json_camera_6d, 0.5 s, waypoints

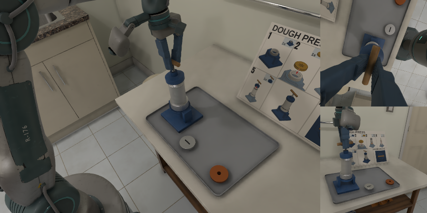R 33 -134 731, 23 74 63, -81 50 -29, 11. Camera 676, -18 -69 -70
{"arm": {"position": [0.033, -0.134, 0.731], "rotation": [0.534, 0.442, -0.720, -0.812, 0.504, -0.293], "gripper": 0.011}}

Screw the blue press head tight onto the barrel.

{"arm": {"position": [0.036, -0.128, 0.731], "rotation": [0.541, 0.469, -0.698, -0.813, 0.504, -0.292], "gripper": 0.000}}
